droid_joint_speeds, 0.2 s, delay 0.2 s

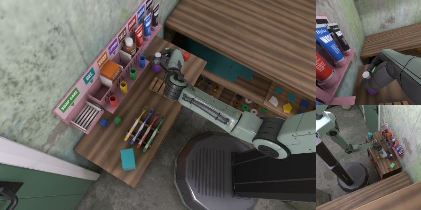R joints 28 4 81 -56 -58 139, 502 -397 850, 59 -48 -65, -63 -78 -1, 11, tips 20 34 149, 21 76 151, 8 52 89, -14 49 80. Torso joints 745. Camera 504 155 1654, -3 -37 -93, -99 -11 7

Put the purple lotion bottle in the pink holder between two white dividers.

[0.00, -0.03, 0.19, 0.08, -0.08, -0.15, 1.00, 0.007, 0.055, -0.018, 0.013, -0.053, -0.019, 0.000, 0.000, -0.007, 0.000, 0.000, -0.007, 0.000]
